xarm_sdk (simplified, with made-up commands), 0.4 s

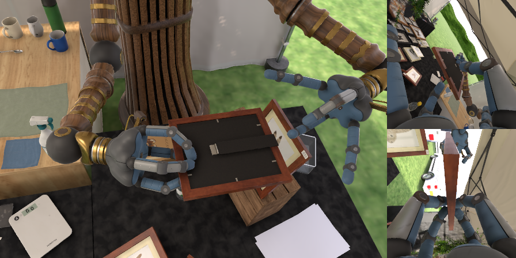R 872 -307 591, 59 80 9, 51 -45 73, 16, tips 0 -21 174, 15 0 170, 2 14 170, -18 -4 173. L 906 -54 630, 9 -99 -11, 21 -9 97, 60, tips 0 40 178, 142 0 161, 0 -40 178, -143 0 160. Camera 1117 -468 1154, -47 30 -83, 44 89 7
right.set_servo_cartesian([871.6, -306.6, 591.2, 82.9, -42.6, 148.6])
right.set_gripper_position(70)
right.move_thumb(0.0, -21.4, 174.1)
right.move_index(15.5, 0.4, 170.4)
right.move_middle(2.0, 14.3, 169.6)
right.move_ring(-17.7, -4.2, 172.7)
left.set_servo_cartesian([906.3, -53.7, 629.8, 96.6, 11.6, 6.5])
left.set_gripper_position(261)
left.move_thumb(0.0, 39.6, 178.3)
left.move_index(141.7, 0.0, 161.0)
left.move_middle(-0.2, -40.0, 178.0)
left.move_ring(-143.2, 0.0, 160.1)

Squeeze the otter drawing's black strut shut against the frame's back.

right.set_servo_cartesian([779.6, -289.3, 557.2, 85.3, -38.1, 142.1])
right.set_gripper_position(6)
right.move_thumb(3.0, -11.5, 169.2)
right.move_index(-6.1, -12.0, 152.7)
right.move_middle(-11.9, -5.6, 152.7)
right.move_ring(-8.8, 12.6, 167.8)
left.set_servo_cartesian([905.7, -52.1, 630.8, 96.7, 11.7, 6.5])
left.set_gripper_position(262)
left.move_thumb(0.0, 39.9, 178.4)
left.move_index(145.7, 0.0, 158.0)
left.move_middle(-0.5, -40.5, 178.0)
left.move_ring(-145.7, 0.0, 157.7)
